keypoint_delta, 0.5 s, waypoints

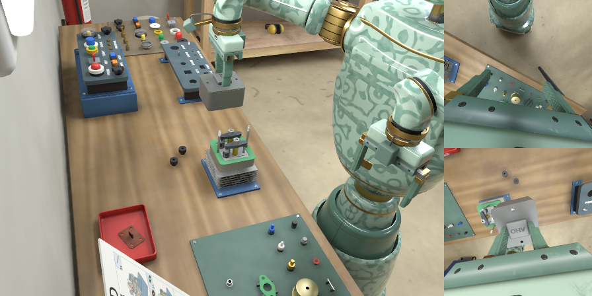R 33 489 853, 0 100 2, -34 -2 94, 41. L 359 542 554, -1 100 0, 60 1 -80, 110. Base. Camera 740, 4 65 76, 100 -6 0

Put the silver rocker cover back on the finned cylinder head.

R533497408497500509504500490 L500500499500500501500500501 B500500500
